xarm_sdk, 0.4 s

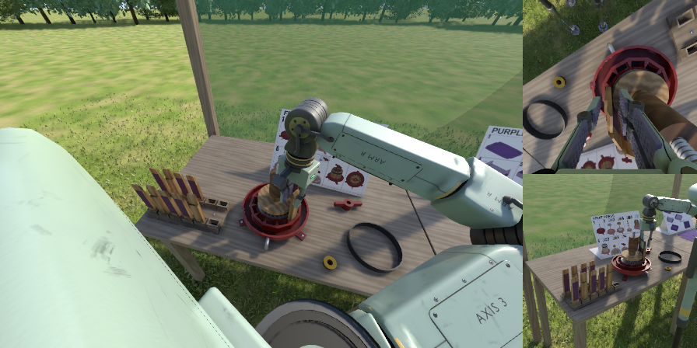R 524 179 945, 0 0 -100, 10 100 0, 28. Base. Camera 220 51 1352, 56 45 -69, 62 -78 0
arm.set_servo_cartesian([524.5, 179.3, 945.3, -180.0, 0.2, 174.3])
arm.set_gripper_position(199)
base.move(0.0, 0.0, 0.0)

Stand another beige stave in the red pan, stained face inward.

arm.set_servo_cartesian([444.7, 217.1, 960.3, -180.0, -0.1, 161.0])
